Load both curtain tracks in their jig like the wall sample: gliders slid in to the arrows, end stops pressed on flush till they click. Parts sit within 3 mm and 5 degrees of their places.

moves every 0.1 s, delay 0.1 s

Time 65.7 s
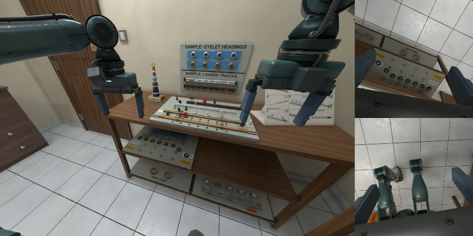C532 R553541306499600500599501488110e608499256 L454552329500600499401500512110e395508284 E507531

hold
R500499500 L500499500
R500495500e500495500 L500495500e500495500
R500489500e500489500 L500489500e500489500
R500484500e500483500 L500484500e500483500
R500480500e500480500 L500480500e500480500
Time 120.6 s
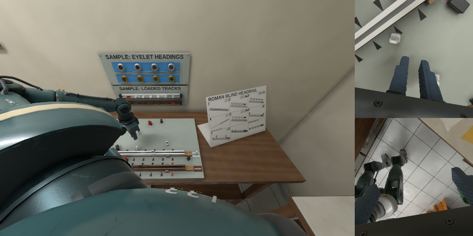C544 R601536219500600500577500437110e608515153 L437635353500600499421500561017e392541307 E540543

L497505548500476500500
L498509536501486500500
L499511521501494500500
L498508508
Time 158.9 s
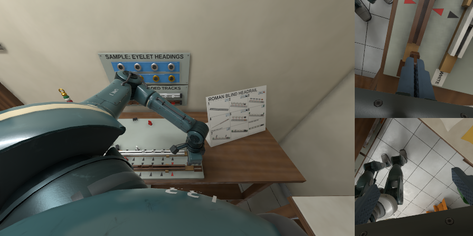C544 R601536219500600500577500437110e608515153 L512639311492600499496500600003e455554342 E540543

L500510500
L500504500500500500500
hold
hold
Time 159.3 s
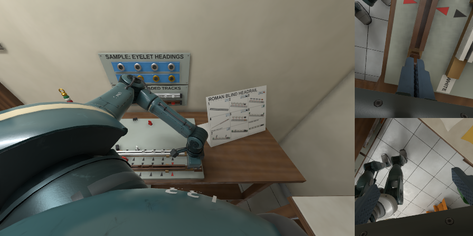C543 R601536219500600500577500437110e608515153 L512642311493600499498501600003e455555342 E540543

L499501500
L496500500
L494500500
L494500500
L494500500
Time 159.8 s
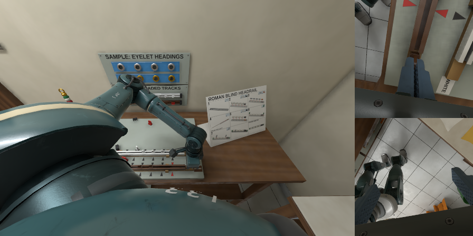C544 R601536219500600500577500437110e608515153 L511642311493600499497501600003e453555342 E540543

L494500500
L495500499
L497500499
L499500500
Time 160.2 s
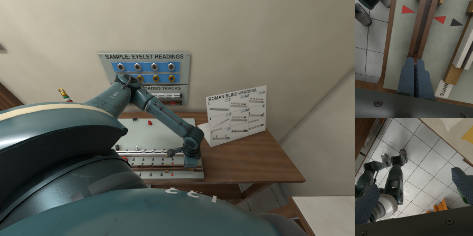C544 R601536219500600500577500437110e608515153 L508642311493600499497501600003e451555342 E540543

hold
hold
L494500500501500499500
L486500500501500498500
L475500499500500497500
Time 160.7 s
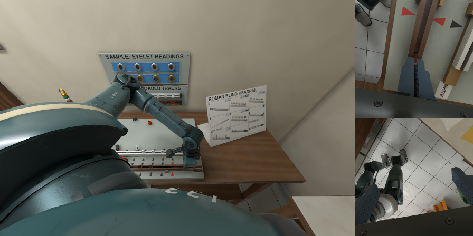C544 R601536219500600500577500437110e608515153 L506642311494600500497500600003e448555341 E540543

L467500500500500496500
L460500500501500496500
L458500499e453490487
L462500498500500499500
